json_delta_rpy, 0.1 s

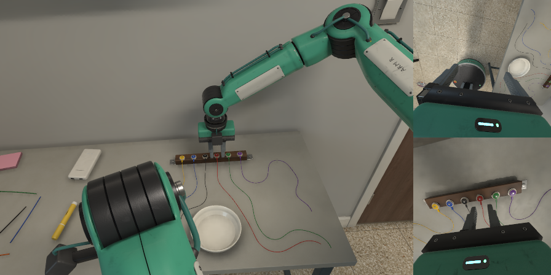R 518 -628 59, 0 0 -100, -100 0 0, 26. L 616 -120 295, 0 0 -100, 0 -100 0, 110. Camera 540 36 722, 1 -75 -66, -100 4 -6

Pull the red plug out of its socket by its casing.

{"right": {"position": {"x": 0.8, "y": 0.3, "z": -5.9}}}
